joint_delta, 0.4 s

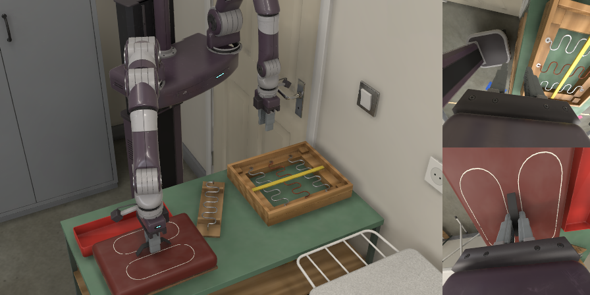R joints 39 69 7 53 0 52 -111, 482 -534 116, -1 1 -100, -95 31 1, 15. L joints -15 22 36 116 -3 6 -91, 331 116 134, 1 1 -100, 94 -33 0, 36. Torso joints 848. Base. Camera 1394 -1227 1257, -56 59 -58, 72 69 1

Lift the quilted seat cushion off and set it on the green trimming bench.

R499527501483500490501496 L503542475443514540483500 B500500500
